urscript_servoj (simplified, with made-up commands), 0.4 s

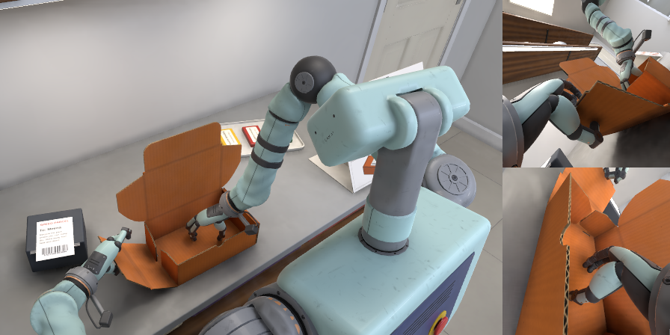R joints 122 19 -146 109 162 32 -41, 461 -28 815, 9 -7 -99, 63 78 1, 50, tips 13 8 105, 18 71 105, 3 70 105. L joints 14 27 3 98 127 -70 -53, 483 178 892, 35 -70 -62, -28 55 -79, 32, tips 13 -9 91, 13 -70 92, 5 -36 62. Torso joints 230. Base. Camera -118 450 1669, 54 -56 -63, -66 -75 10
right: servoj([2.1367, 0.3322, -2.5522, 1.8945, 2.8263, 0.5563, -0.7131])
right: rq_move(98)
right: set_thumb([0.013, 0.008, 0.105])
right: set_index([0.018, 0.071, 0.105])
right: set_middle([0.003, 0.070, 0.105])
left: servoj([0.2481, 0.4696, 0.0538, 1.7154, 2.2093, -1.2190, -0.9331])
left: rq_move(155)
left: set_thumb([0.013, -0.009, 0.091])
left: set_index([0.013, -0.070, 0.092])
left: set_middle([0.005, -0.036, 0.062])
set_torso([0.230])
set_base([0.000, 0.000, 0.0000])

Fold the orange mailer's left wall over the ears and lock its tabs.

right: servoj([2.1195, 0.3174, -2.5578, 1.8753, 2.8306, 0.5443, -0.7139])
right: rq_move(149)
right: set_thumb([0.012, 0.013, 0.104])
right: set_index([0.017, 0.067, 0.105])
right: set_middle([0.003, 0.068, 0.105])
left: servoj([0.2512, 0.5028, 0.0966, 1.6226, 2.3132, -1.3005, -0.9833])
left: rq_move(156)
set_base([0.000, 0.000, -0.0001])
